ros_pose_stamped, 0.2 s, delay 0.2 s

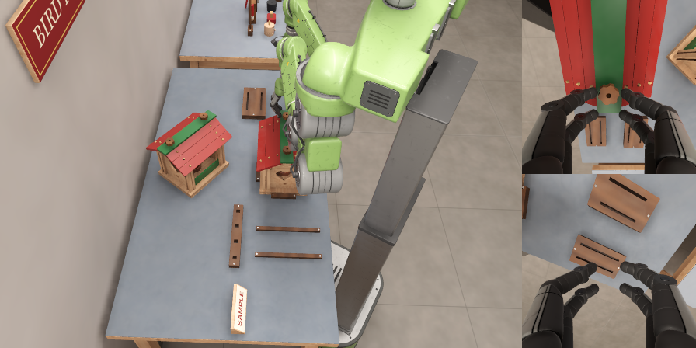R 476 -427 200, 0 0 -100, 84 -55 0, 32, tips 18 -24 146, 18 24 146, -18 24 147, -18 -24 146. L 342 -149 230, 0 0 -100, 88 48 0, 32, tips 18 24 147, 18 -24 146, -18 -24 146, -18 24 147. Base. Camera -148 843 1254, 32 -54 -78, -85 -52 1
right_pose: {position: {x: 0.4760, y: -0.4268, z: 0.1998}, orientation: {x: 0.880, y: 0.474, z: -0.002, w: 0.000}}
right_gripper: {position: 0.0322}
right_thumb: {thumb_x: 0.0182, thumb_y: -0.0241, thumb_z: 0.1464}
right_index: {index_x: 0.0184, index_y: 0.0240, index_z: 0.1462}
right_middle: {middle_x: -0.0184, middle_y: 0.0237, middle_z: 0.1465}
right_ring: {ring_x: -0.0184, ring_y: -0.0239, ring_z: 0.1463}
left_pose: {position: {x: 0.3416, y: -0.1493, z: 0.2297}, orientation: {x: -0.512, y: -0.859, z: -0.001, w: 0.002}}
left_gripper: {position: 0.0320}
left_thumb: {thumb_x: 0.0182, thumb_y: 0.0239, thumb_z: 0.1465}
left_index: {index_x: 0.0184, index_y: -0.0241, index_z: 0.1464}
left_middle: {middle_x: -0.0184, middle_y: -0.0236, middle_z: 0.1461}
left_ring: {ring_x: -0.0184, ring_y: 0.0238, ring_z: 0.1465}
base: {forward: 0.0000, left: 0.0000, turn_left: 0.000}

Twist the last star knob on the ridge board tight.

right_pose: {position: {x: 0.4759, y: -0.4263, z: 0.1999}, orientation: {x: 0.880, y: 0.474, z: -0.002, w: 0.000}}
right_gripper: {position: 0.0324}
right_thumb: {thumb_x: 0.0183, thumb_y: -0.0241, thumb_z: 0.1465}
right_index: {index_x: 0.0184, index_y: 0.0239, index_z: 0.1462}
right_middle: {middle_x: -0.0184, middle_y: 0.0238, middle_z: 0.1465}
right_ring: {ring_x: -0.0184, ring_y: -0.0235, ring_z: 0.1460}
left_pose: {position: {x: 0.3495, y: -0.1360, z: 0.2307}, orientation: {x: -0.060, y: -0.998, z: -0.003, w: 0.000}}
left_gripper: {position: 0.0315}
left_thumb: {thumb_x: 0.0182, thumb_y: 0.0237, thumb_z: 0.1465}
left_index: {index_x: 0.0184, index_y: -0.0244, index_z: 0.1464}
left_middle: {middle_x: -0.0184, middle_y: -0.0236, middle_z: 0.1460}
left_ring: {ring_x: -0.0184, ring_y: 0.0239, ring_z: 0.1465}
base: {forward: -0.0001, left: 0.0000, turn_left: 0.000}
